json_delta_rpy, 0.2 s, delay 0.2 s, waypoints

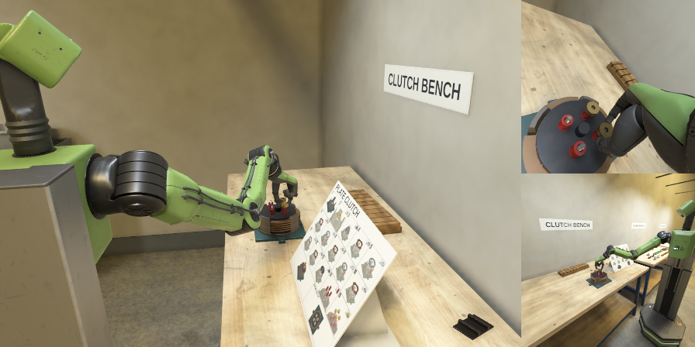R 625 -506 116, 1 0 -100, 55 -83 1, 16, tips 17 26 124, 15 69 126, 6 44 73, -10 41 66. Base. Camera -617 -366 646, 95 -5 -32, -6 -100 -5

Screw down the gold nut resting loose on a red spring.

{"arm": {"position": {"x": -0.3, "y": -0.2, "z": -0.1}, "rotation": {"roll": 0.2, "pitch": 0.1, "yaw": 0.1}, "grip": 0.06, "thumb": {"thumb_x": -19.2, "thumb_y": 7.4, "thumb_z": 0.1}, "index": {"index_x": 17.4, "index_y": -7.0, "index_z": -0.4}, "middle": {"middle_x": -0.1, "middle_y": -0.1, "middle_z": -0.9}, "ring": {"ring_x": 0.0, "ring_y": 0.0, "ring_z": -0.5}}, "base": {"forward": -0.1, "left": 0.0, "turn_left": 0.0}}
